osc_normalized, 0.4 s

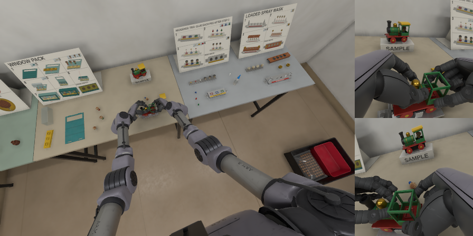R 638 -12 52, 11 78 -61, 97 -21 -10, 20, tips 14 22 124, 22 69 125, 5 44 67, -11 40 58, -27 38 53. L 634 37 67, -1 -68 -73, -100 7 -6, 31, tips 30 -42 123, 22 -70 127, 5 -106 125, -16 -106 122, -40 -102 103. Base. Camera 213 -19 882, 34 -13 -93, -36 -93 0

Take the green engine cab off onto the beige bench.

[0.013, 0.003, 0.034, 0.000, 0.000, 0.000, 0.91, 0.000, 0.000, 0.000, 0.000, 0.000, 0.000, 0.000, 0.000, -0.009, 0.000, 0.000, 0.000, -0.001, 0.002, -0.006, 0.000, 0.000, 0.000, 0.000, 0.000, 0.000, 0.66, 0.000, 0.000, 0.000, 0.000, 0.000, 0.000, 0.000, 0.000, 0.000, 0.000, 0.000, 0.000, 0.000, 0.000, 0.000, 0.000, 0.000, 0.000]
